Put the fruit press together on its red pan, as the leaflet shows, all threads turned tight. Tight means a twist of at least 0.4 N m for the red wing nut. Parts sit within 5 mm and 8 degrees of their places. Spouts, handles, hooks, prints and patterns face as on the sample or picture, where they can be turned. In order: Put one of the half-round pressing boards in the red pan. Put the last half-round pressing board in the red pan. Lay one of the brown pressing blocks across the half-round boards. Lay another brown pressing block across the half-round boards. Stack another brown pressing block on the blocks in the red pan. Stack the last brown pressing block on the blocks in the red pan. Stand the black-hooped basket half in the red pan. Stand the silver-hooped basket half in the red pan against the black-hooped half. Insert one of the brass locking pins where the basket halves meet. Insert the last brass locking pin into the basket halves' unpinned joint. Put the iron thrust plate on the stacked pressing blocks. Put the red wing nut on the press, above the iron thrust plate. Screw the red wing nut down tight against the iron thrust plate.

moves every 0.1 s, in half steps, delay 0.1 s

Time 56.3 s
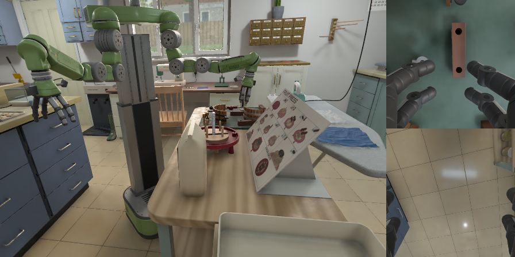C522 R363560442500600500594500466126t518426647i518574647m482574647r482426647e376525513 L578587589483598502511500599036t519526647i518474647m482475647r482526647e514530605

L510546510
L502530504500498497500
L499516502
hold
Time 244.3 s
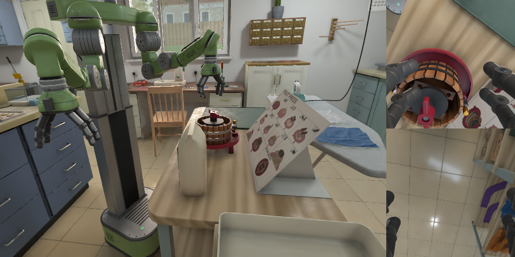C522 R405560390500600500600500505126t518426647i518574647m482574647r482426647e391525461 L519557514501600499592500538074t518545646i518455647m482455646r482545647e463518563

hold
hold
hold
hold
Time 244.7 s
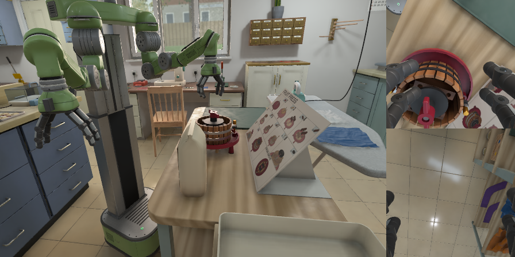C522 R405560390500600500600500505126t518426647i518574647m482574647r482426647e391525461 L519557513501600499592500538074t518545646i518455647m482455646r482545647e463518563

done
